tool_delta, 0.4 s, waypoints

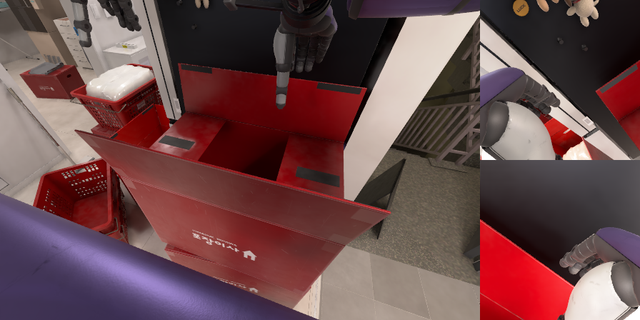R 149 270 626, 7 99 14, 33 -16 93, 168, tips 26 -19 216, 37 182 218, 7 183 219, -22 184 213, -49 181 180. L -399 153 733, -1 100 0, -33 0 -95, 168, tips 26 19 216, 37 -183 218, 7 -183 219, -22 -184 213, -49 -181 180. Camera 1493, 0 70 71, 100 0 0

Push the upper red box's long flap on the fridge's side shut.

R504502506498502500500t500500500i500500500m500500500r500500500l500500500 L501501499500500500500
